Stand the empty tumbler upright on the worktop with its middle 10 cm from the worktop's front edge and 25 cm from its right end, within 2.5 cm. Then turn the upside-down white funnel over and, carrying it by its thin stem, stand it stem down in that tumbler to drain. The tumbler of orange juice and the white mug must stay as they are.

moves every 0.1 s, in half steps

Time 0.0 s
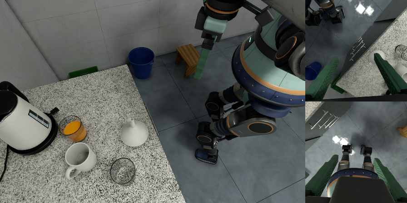C556 R550571411500600499540501592080e595523467 L534581335500600499460499408080e575533278

L500500500500500500460
L489510490498506501500
L473526474498514504500
L461536463496530509500
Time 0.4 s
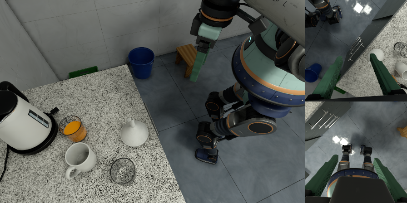C556 R550571411500600499540501592080e595523467 L530585331498600498453497412057e574536277

L455538457493550516500
L457536461489564516500
L460532466485568518500e497550480
L460530466483568518500e506542482
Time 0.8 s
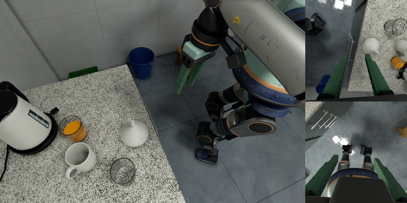C556 R550571411500600499540501592080e595523467 L521592323484598494419483444040e572549271

L462528465480568517500e508544483
L463530466477568516500e516528488
L461530467473568517500
L463528466471566513500
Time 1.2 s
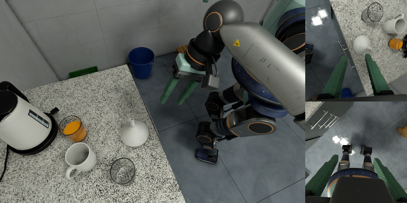C556 R550571411500600499540501592080e595523467 L513599316468594489406467494040e576555268

L463528466470566512500
L462528465466566514500
L463526466465562512500
L464528468462560511500
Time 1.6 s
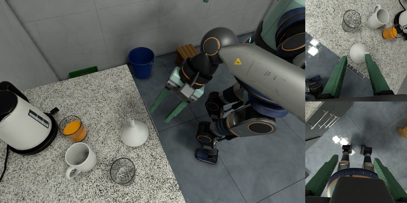C556 R550571411500600499540501592080e595523467 L504605308454588485418466546040e582551267

L463530466460560511500
L463528466457560510500
L463528466454558509500
L463530466453554508500
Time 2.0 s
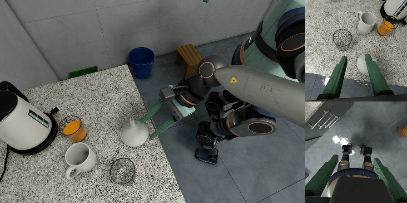C556 R550571411500600499540501592080e595523467 L496611301441578481450483585040e585548268

L462532465455550506500
L458536462464540506500
L458540462474526504500
L463542466485514502500
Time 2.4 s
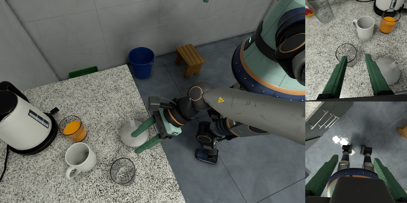C556 R550571411500600499540501592080e595523467 L487620293433571479475505597040e582548269

L471538476
L482524485
L494510494
hold
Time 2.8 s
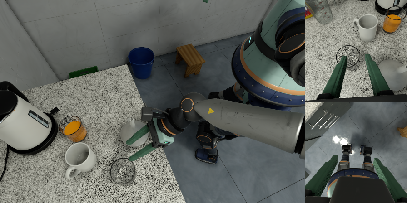C556 R550571411500600499540501592080e595523467 L484624290433571479476506597040e579551268

hold
L497504499
L484526496
L467548492
L462554491
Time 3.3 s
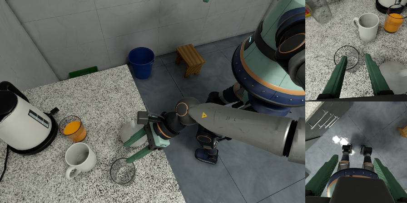C556 R550571411499600499540501592080e595523467 L480630290433571479476506597040e575555268

L467546492498498501500
L484528496
L495510499
hold
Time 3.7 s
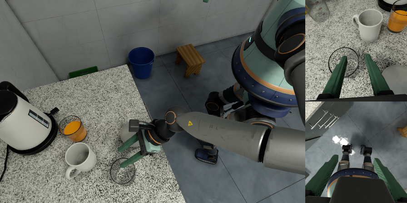C556 R550571411500600499540501592080e595523467 L476636288432570478475506597040e571562268

hold
L495514499500502500500
L489530497
L489534497
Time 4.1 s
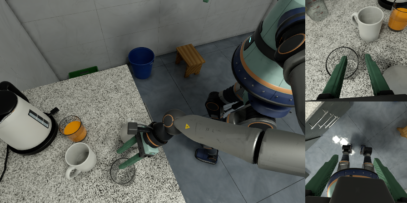C556 R550571411500600499540501592080e595523467 L474640288432570479476506597040e569564269

L490528499
L492520498
L495516499
L497508499
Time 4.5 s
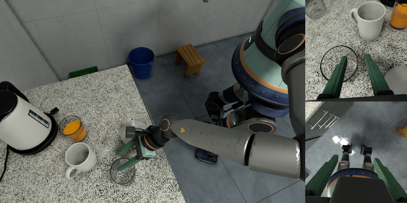C556 R550571411500600499540501592080e595523467 L473644288432570479476506597040e567567269

hold
hold
L500500500500500500460
hold
hold
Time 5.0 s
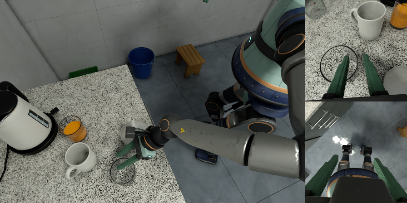C556 R550571411500600499540501592080e595523467 L473644288432570479476506597030e567567269

hold
hold
hold
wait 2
L500494500
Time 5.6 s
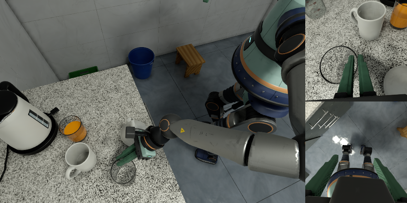C556 R550571411500600499540501592080e595523467 L473644288432570479476506597008e567567269

L500472500
L498440501
L498412508500502500500
L497402518
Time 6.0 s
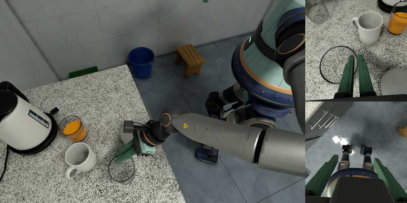C556 R550571411500600499540501592080e595523467 L473633288433571479476506597008e570562269

L494400532500504500500e512488497
L492408549500506500500
L489422567498508501500
L489440582498508501500
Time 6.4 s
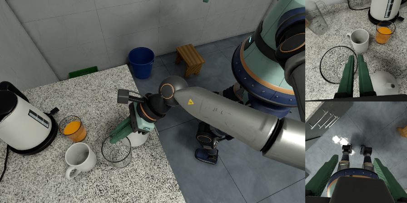C556 R550571411500600499540501592080e595523467 L471614299432571482480506598008e570563269

L487456594500508500500
L486472600500508500500
L485486603501508502500
L484494608501508502500
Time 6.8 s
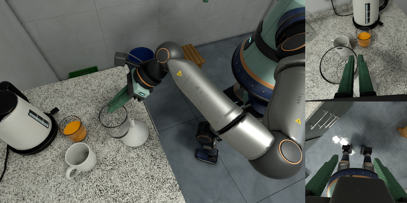C556 R550571411500600499540501592080e595523467 L468607320431571486486506599008e555581276

L485500605500508500500
L486506604500508500500
L486518604500508500500
L487530602498508501500
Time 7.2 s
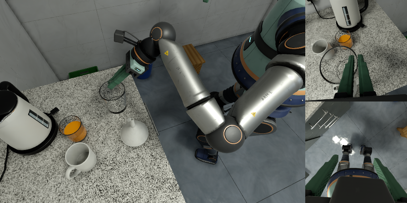C556 R550571411500600499540501592080e595523467 L465609342430571490491506599008e542593293

L489548593499508503500
L491564578501506502500
L494578560
L495584543500502500500
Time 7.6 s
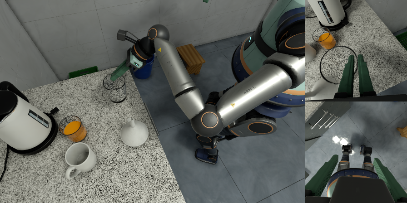C556 R550571411500600499540501592080e595523467 L463622360430571493496505600008e537601304

L499578526
L501566513
L500548504
L501536502
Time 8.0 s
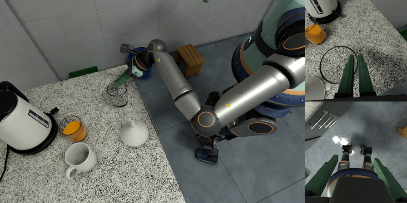C556 R550571411500600499540501592080e595523467 L462637364429570494496505600008e539606307

L500520500
L500504500
hold
hold
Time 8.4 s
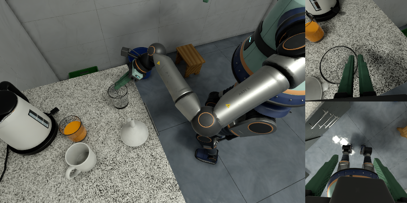C556 R550571411500600499540501592080e595523467 L462640364429571494496505600008e540607307

L502512496
L502526492
L502528492
L501516497
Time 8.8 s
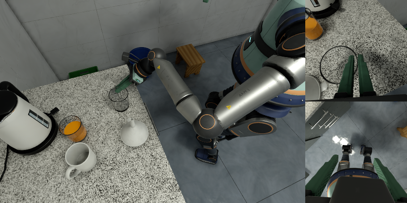C556 R550571411500600499540501592080e595523467 L462644363429570494496505600008e541608306

L500508500497500499500
hold
hold
hold
L502506499500500500532
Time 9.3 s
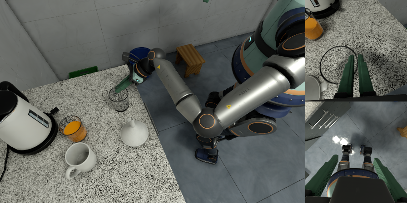C556 R550571411499600499540501592080e595523467 L462644363429570493496506600008e541609306

hold
hold
L500500500
hold
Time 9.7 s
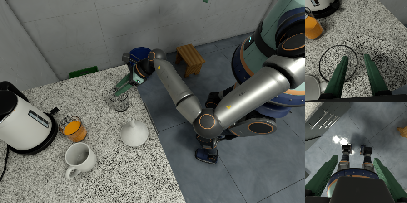C556 R550571411500600499540501592080e595523467 L462645363429570493496506600040e541609306

hold
L510488501
L528466499
L547452488498498504500
